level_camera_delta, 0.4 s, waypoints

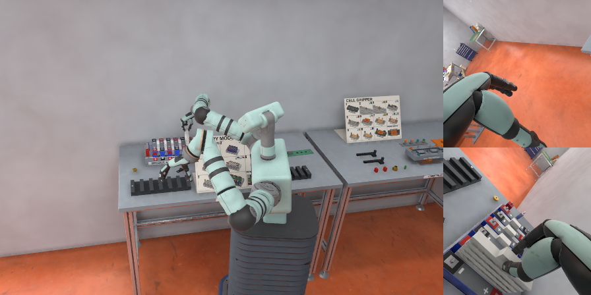R -167 1096 1983, -1 100 1, -99 -1 -16, 4, tips 13 27 104, 14 49 105, 6 38 53. L -132 831 1129, 0 100 0, 100 0 -4, 81, tips 13 10 103, 18 -89 104, 3 -90 105. Base. Camera 1287, 2 52 85, 100 -4 0

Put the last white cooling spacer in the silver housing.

R500522503494500500497t501512496i502488496m500500500 L500500500 B500500500
